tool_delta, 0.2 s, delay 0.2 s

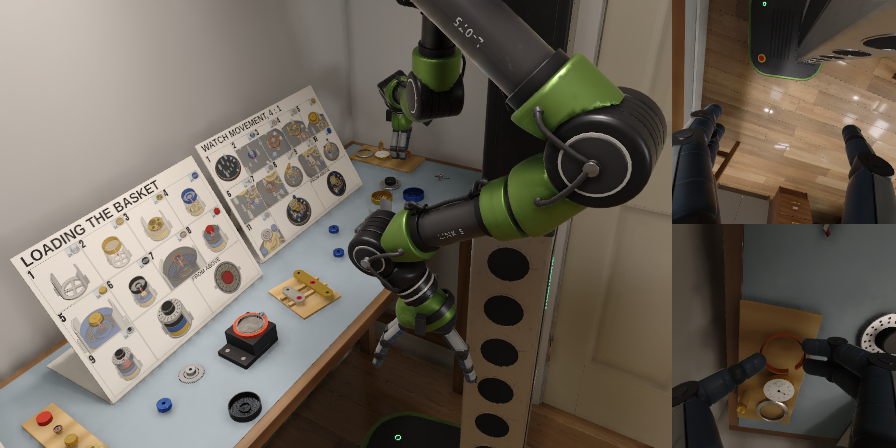R 139 764 1567, 0 100 2, -33 2 -94, 34, tips 0 -26 129, 12 25 131, -12 26 131. L 91 715 699, -2 100 2, 94 2 -35, 126, tips 0 75 145, 12 -74 147, -12 -74 147. Base. Camera 1649, -4 53 85, 100 7 0

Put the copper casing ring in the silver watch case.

R464586424516483534485t500514493i500490495m500490495 L499500500500500500500 B500500500
